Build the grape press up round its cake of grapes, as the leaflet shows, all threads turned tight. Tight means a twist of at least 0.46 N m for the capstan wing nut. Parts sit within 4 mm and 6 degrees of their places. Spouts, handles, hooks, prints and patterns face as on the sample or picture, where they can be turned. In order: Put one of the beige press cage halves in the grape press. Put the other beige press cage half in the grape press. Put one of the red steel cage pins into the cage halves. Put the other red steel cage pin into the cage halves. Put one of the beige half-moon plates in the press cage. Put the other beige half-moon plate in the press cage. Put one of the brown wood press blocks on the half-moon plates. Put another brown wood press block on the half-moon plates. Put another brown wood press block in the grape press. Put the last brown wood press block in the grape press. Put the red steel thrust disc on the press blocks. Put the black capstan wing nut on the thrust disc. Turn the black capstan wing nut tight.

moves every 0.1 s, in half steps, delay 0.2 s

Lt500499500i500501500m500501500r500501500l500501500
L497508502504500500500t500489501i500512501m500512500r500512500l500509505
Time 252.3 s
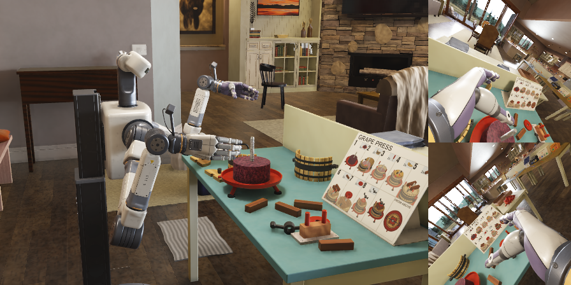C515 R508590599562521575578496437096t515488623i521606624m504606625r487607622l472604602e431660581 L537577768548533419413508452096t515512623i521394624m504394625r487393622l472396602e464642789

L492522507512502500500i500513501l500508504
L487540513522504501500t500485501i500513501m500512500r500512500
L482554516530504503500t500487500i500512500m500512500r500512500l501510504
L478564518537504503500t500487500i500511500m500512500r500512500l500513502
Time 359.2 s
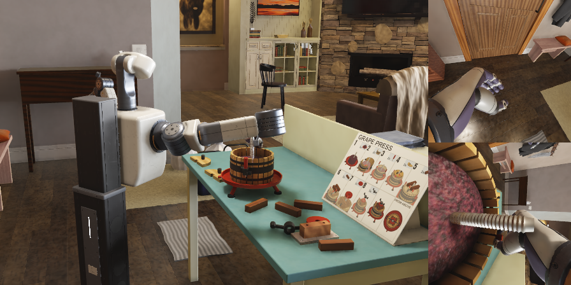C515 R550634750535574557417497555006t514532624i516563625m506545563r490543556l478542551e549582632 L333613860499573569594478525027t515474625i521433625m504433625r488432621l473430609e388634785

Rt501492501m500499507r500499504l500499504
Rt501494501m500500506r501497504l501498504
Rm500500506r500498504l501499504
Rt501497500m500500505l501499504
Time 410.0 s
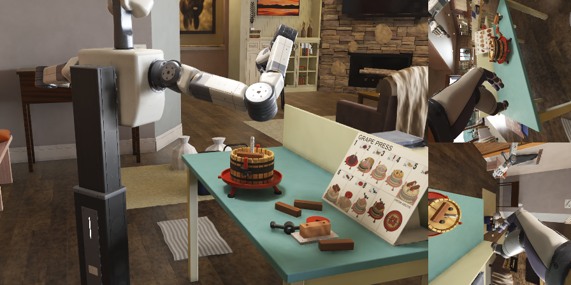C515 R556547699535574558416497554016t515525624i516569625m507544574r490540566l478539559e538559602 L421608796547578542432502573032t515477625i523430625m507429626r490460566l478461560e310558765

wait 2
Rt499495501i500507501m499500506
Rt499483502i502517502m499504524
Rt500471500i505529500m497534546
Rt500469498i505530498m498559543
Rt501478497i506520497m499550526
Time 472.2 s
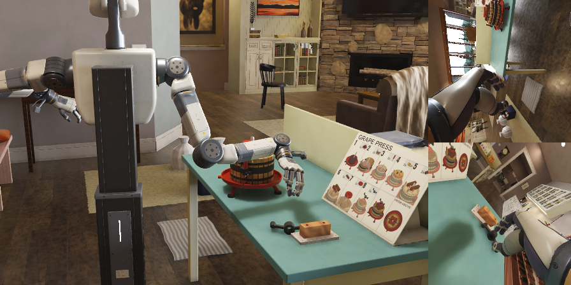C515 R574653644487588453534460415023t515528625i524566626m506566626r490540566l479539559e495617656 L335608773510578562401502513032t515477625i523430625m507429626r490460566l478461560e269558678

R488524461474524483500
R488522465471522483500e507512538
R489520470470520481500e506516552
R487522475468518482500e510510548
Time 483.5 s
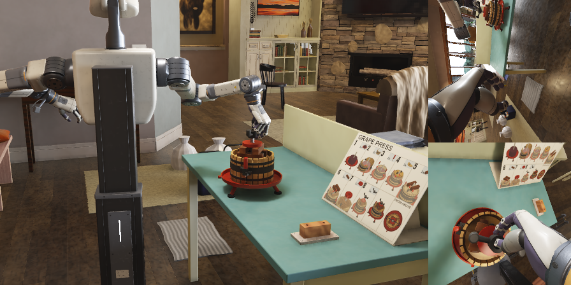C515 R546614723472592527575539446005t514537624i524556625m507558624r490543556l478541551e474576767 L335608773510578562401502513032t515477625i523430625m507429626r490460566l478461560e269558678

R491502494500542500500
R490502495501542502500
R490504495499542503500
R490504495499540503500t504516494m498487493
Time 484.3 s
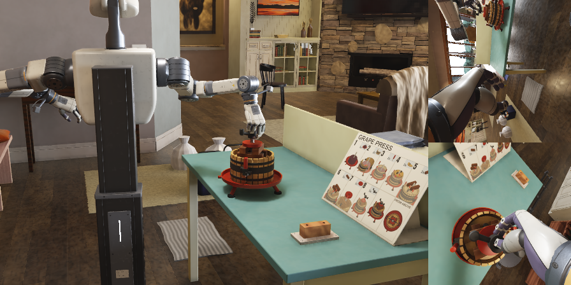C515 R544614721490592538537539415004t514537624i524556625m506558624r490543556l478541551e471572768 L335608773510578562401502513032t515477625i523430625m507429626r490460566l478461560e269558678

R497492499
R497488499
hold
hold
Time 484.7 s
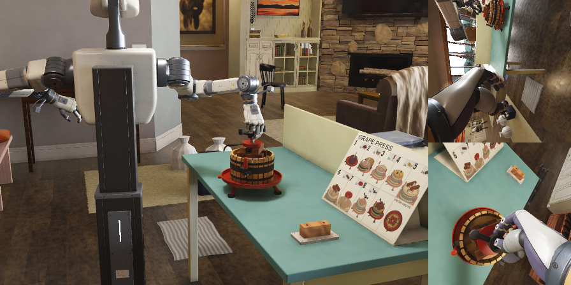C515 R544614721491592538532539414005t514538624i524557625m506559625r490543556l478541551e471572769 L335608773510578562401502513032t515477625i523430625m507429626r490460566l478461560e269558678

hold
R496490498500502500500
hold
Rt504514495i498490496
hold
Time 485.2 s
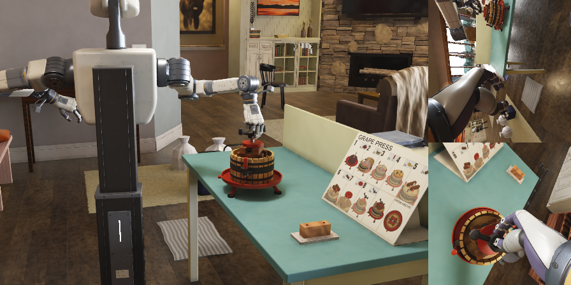C515 R544613721491592538532539413005t514538624i525557625m506559625r490543556l478541551e470572769 L335608773510578562401502513032t515477625i523430625m507429626r490460566l478461560e269558678

hold
R497492499t502507498i498495499m500493497
Rt499500500i499500500m500499500
Rt500498500i500502500m500502500
Rt500496500i500504500m500504500
Rt501492500i500506499m500506499r500499502l500499501
Rt501492500i499506499r500497503l501497503
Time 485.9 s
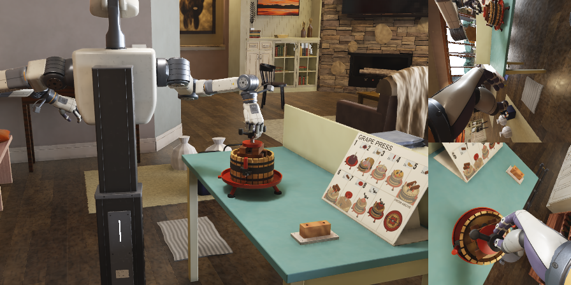C515 R543612721491592538532539414010t514536624i525560625m506562626r490543556l478541551e471571769 L335608773510578562401502513032t515477625i523430625m507429626r490460566l478461560e269558678

Ri500504500m500502500r500499505l501498505
Rt500495501r500499503
R500492500t500494502i500500501m500499500r500501505
R500476500r500499505l500501503
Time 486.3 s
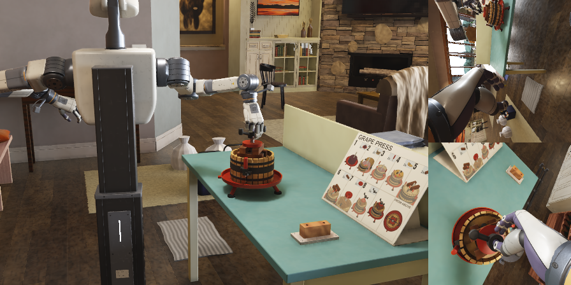C515 R543612721491592538531539414020t515531623i524566625m506566626r490541560l478539555e471571769 L335608773510578562401502513032t515477625i523430625m507429626r490460566l478461560e269558678

R500456500497500499500t501494501r500499505
R500440500492502498500t501494501l500500502
R501440497482506494500t500498500l500500501
R502454496474510492500t500502500l500500501
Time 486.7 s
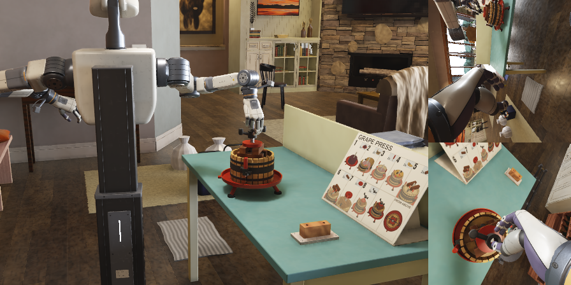C515 R544605721492593536531537412025t515526625i524566626m506566626r490540566l478540558e472568770 L335608773510578562401502513032t515477625i523430625m507429626r490460566l478461560e269558678

R502470496467512492500l501500501
R501476495464512491500
R503476493464512491500
R501476490465512493500
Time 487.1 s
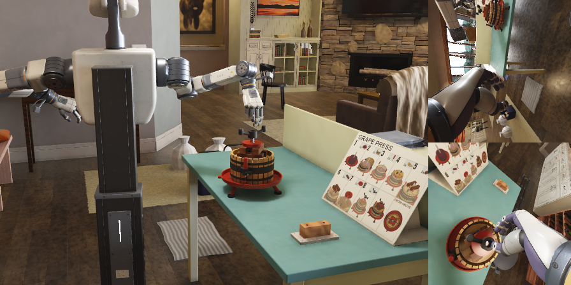C515 R544597719499599516526516405023t515527625i524566626m506566626r490540566l479540559e467572769 L335608773510578562401502513032t515477625i523430625m507429626r490460566l478461560e269558678

R499478487464514494500
R498478485465514496500
R498478480463512497500
R496478479463512497500
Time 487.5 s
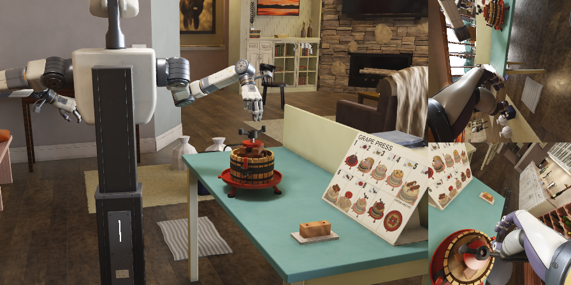C515 R544593716504600492517491402023t515528625i524566626m506566626r490540566l479540559e464579766 L335608773510578562401502513032t515477625i523430625m507429626r490460566l478461560e269558678

R495478477463512497500
R494478475464512498500
R494492475467512499500
R495516477472510500500
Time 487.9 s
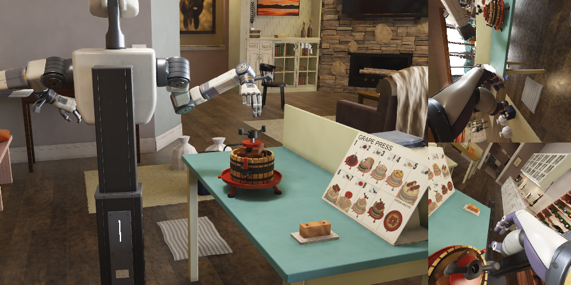C515 R543588710504594466509466406023t515528625i524566626m506566626r490540566l479540559e464587762 L335608773510578562401502513032t515477625i523430625m507429626r490460566l478461560e269558678

R497536483481508500500
R499542491
R499532498
R500516500500500500500
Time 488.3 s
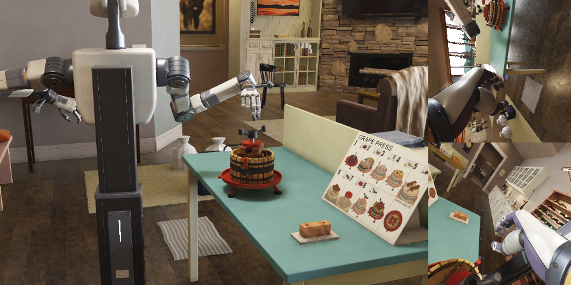C515 R543593706502588453503453412023t515528625i524566626m506566626r490540566l479540559e464594757 L335608773510578562401502513032t515477625i523430625m507429626r490460566l478461560e269558678

hold
R500500500
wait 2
R500512500t500489500i500511500m500511500
R500524500t500477500i500523500m500523500
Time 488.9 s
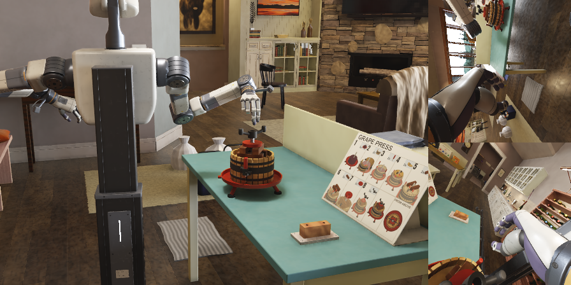C515 R543595706502588453503453412023t515528625i524566626m506566626r490540566l479540559e463595756 L335608773510578562401502513032t515477625i523430625m507429626r490460566l478461560e269558678

R501538502499498503500t500474500i500526500m500526500
R501544502
R501542502t500492499
R498534501
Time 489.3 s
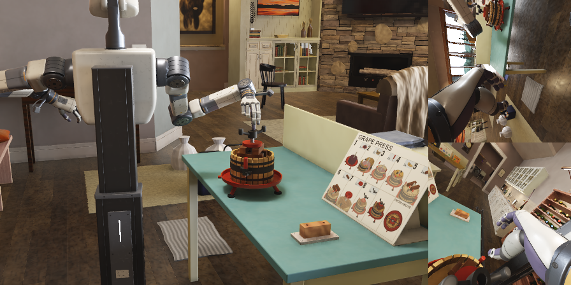C515 R543601706502588453505453412074t515503625i524592626m506591626r490540566l479540559e461598754 L335608773510578562401502513032t515477625i523430625m507429626r490460566l478461560e269558678

R489518502
R479506504e481514488
R465500512e475522478
R460500522t499499500e473526472
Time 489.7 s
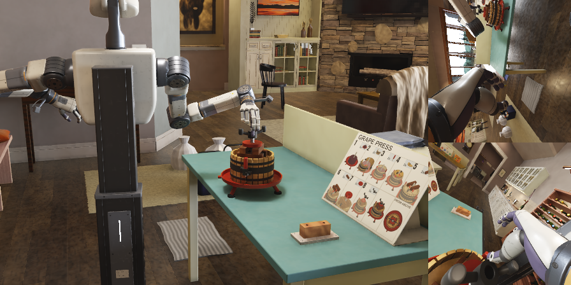C515 R541606707502588453505453412077t516501624i524593626m506594626r490540566l479540559e459600752 L335608773510578562401502513032t515477625i523430625m507429626r490460566l478461560e269558678

R464500538e481528469
R475500552e499528471
R493502562t497496500e522526475
R513504560t497495499e529502501
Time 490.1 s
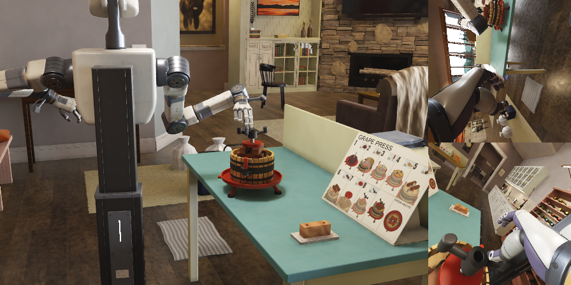C515 R534606713502588453504453412074t517504625i524593626m506594626r490540566l479540559e455606746 L335608773510578562401502513032t515477625i523430625m507429626r490460566l478461560e269558678

R534504549t497494499e525470534
R549504538t497492499e523448554
R558504523t500488499e532450549
R563504504t502487498e543470528
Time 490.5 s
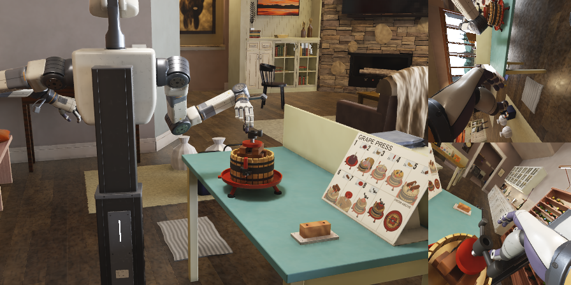C515 R539606722501588453504453412071t511507625i524593626m506594626r490540566l479540559e461602750 L335608772510577562401502513032t515477625i523430625m507429626r490460566l478461560e269558678

R555502476t504491498
R545502454t505495499
R527500440t506499500
R506500436t507502501
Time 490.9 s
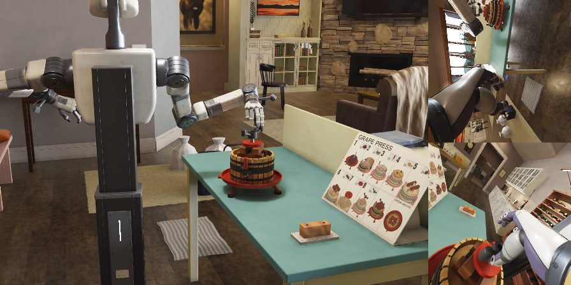C515 R550607720501588453505453412085t511493623i524593626m506594626r490540566l479540559e469599753 L335608773510578562401502513032t515477625i523430625m507429626r490460566l478461560e269558678

R481500441t505504501
R462502453t504506501
R446502469t501506501
R438500486t498507501e447520478
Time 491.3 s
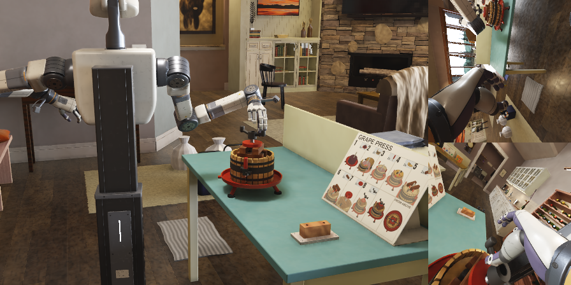C515 R548607708502588453505453412084t519495624i524593626m506594626r490540566l479540559e467603750 L335608773510578562401502513032t515477625i523430625m507429626r490460566l478461560e269558678

R436500511t494505501e454530467
R442502532t492503500e468534459
R460502550t492501500e491532461
R480504559t492498499e508520474
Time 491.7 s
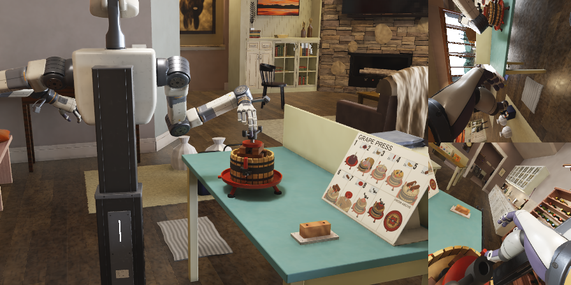C515 R536607709502588453504453412075t520503625i524593626m506594626r490540566l479540559e458608744 L335608773510578562401502513032t515477625i523430625m507429626r490460566l478461560e269558678

R504504561t493496499e512492512
R524504558t495494499e507460547
R541502548t497493499e512444563
R552502536t499489499e523440561
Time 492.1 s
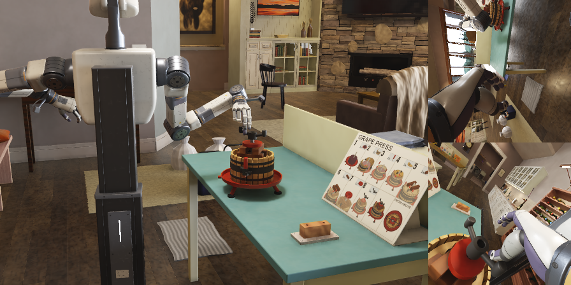C515 R536607719501588453504453412070t513509625i524593626m506594626r490540566l479540559e459608745 L335608772510578562401502513032t515477625i523430625m507429626r490460566l478461560e269558678

R560504515t501485499e532452546
R561506493t504484499e542474524
R555504467t506488499
R539502448t507494499
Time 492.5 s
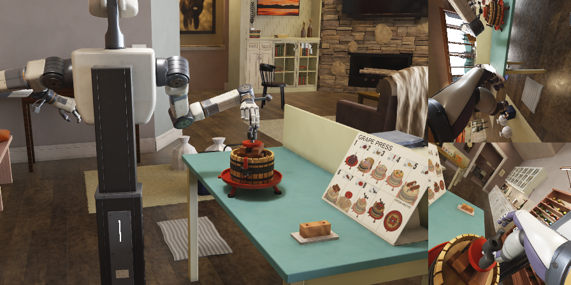C515 R546607723501588453505453412080t509498624i524593626m506594626r490540566l479540559e465599754 L334609773510578562401502513032t515477625i523430625m507429626r490460566l478461560e269558678

R516500437t507499500
R495500438t507503500
R471500445t505505501
R455500457t503507501
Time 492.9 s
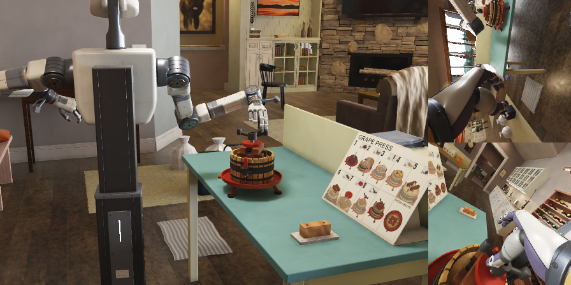C515 R551608712501588453505453412087t516491623i524593626m506594626r490540566l479540559e469602751 L335608773510578562401502513032t515477625i523430625m507429626r490460566l478461560e269558678

R443500476t500508501
R437502496t495507501e450526472
R438502521t492505500e461536458
R448502541t491502500e478538455
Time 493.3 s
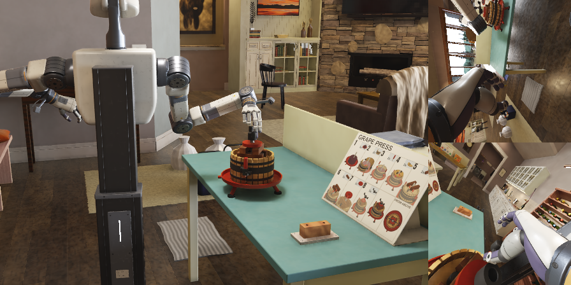C515 R541608706502588453504453412078t523500624i524593626m506594626r490540566l479540559e460605747 L335608773510578562401502513032t515477625i523430625m507429626r490460566l478461560e269558678

R469502556t492501500e500528465
R491504562t493498500e518518480
R513504560t494496499e526496508
R530504554t496494499
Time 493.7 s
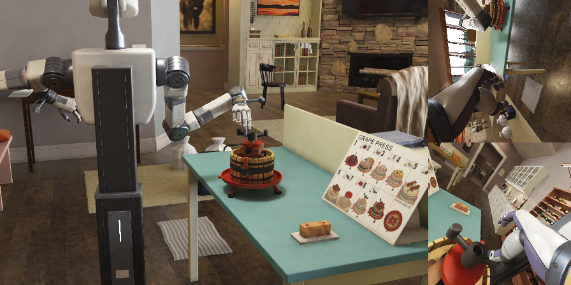C515 R534608716502588453504453412072t515506625i524593626m506594626r490540566l479540559e459611740 L335608773510578562401502513032t515477625i523430625m507429626r490460566l478461560e269558678

R546504542t497490499
R557504529t500485499
R561502508t506481499
R561504484t508482499
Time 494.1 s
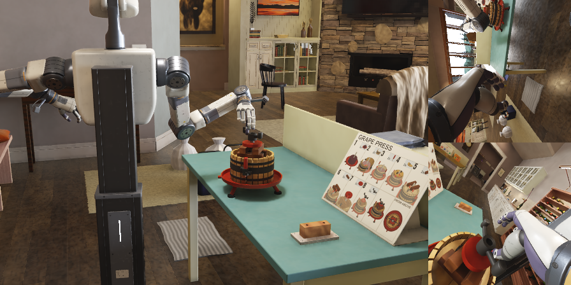C515 R542608723501588453504453412068t506510624i524593626m506594626r490540566l479540559e467609744 L334608772510577563401502513032t515477625i523430625m507429626r490460566l478461560e269558678

R550504458t509487499
R530502442t509494499
R506500436t508500500
R484500439t505504501
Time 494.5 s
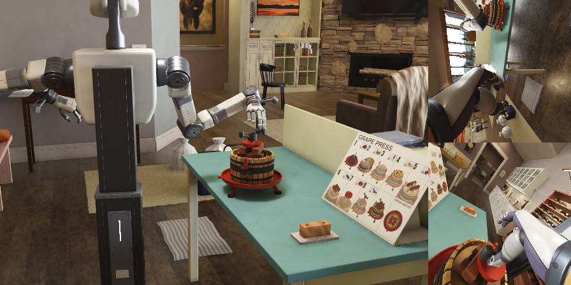C515 R551609717501588453505453412088t514490623i524593626m506594626r490540566l479540559e474609742 L335608773510578562401502513032t515477625i523430625m507429626r490460566l478461560e269558678

R464500452t503507501
R450500465t499509501
R440500485t497509501
R435502504t493506501
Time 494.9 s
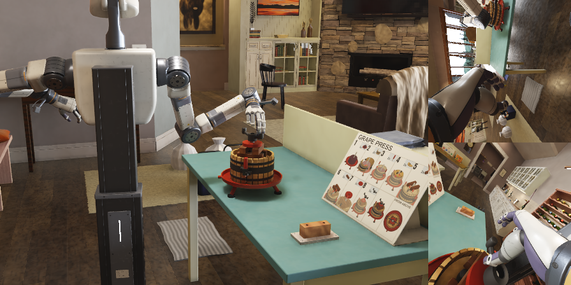C515 R546609707502588453504453412083t524495623i524593626m506594626r490540566l479540559e469613738 L335608773510578562401502513032t515477625i523430625m507429626r490460566l478461560e269558678

R446502523t491504500
R463502532t490501500e474502495
R479502531t492500500e494506490
R490502522t493498500e502508487
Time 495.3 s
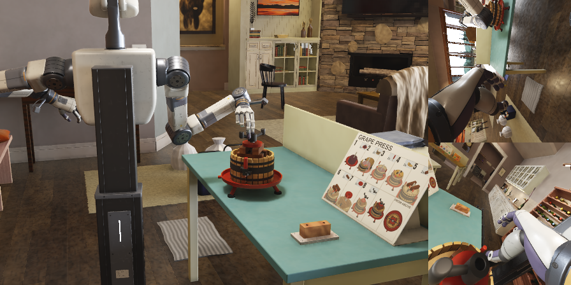C515 R535609710502588453504453412074t518504624i524593626m506594626r490540566l479540559e460614737 L334608773510578562401502513032t515477625i523430625m507429626r490460566l478461560e269558678

R496502512t495496499e503504493
Rt496495499
Rt498494499
R499500503500500500500t498494499
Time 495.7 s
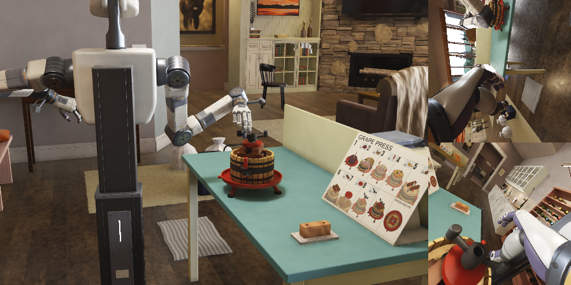C515 R534609712502588453504453412074t513504624i524593626m506594626r490540566l479540559e461615735 L335608773510578562401502513032t515477625i523430625m507429626r490460566l478461560e269558678

Rt499494499
hold
Rt500495500
Rt501495500
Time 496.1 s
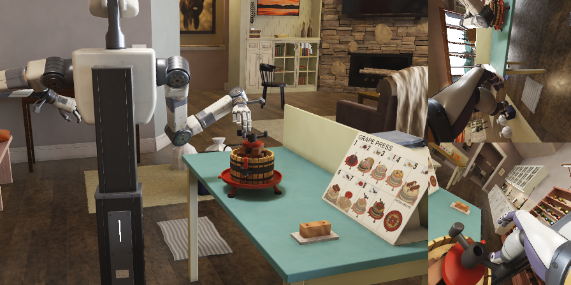C515 R534609713502588453504453412077t512501624i524593626m506594626r490540566l479540559e461615735 L335608773510578562401502513032t515477625i523430625m507429626r490460566l478461560e269558678

hold
Rt502497500
Rt502497499
R500502504t502498499
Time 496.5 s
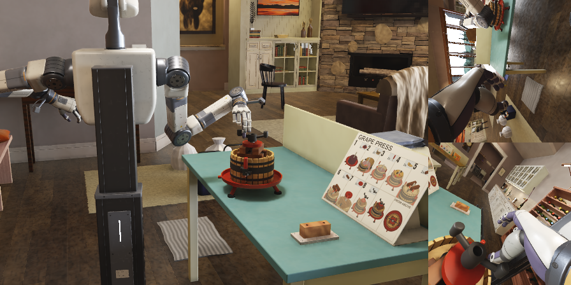C515 R534609713502588453504453412079t513499624i524593626m506594626r490540566l479540559e461615735 L335608773510578562401502513032t515477625i523430625m507429626r490460566l478461560e269558678

R498502513t503498499
R499502526
R503502540e494478532
R514502546e492462549
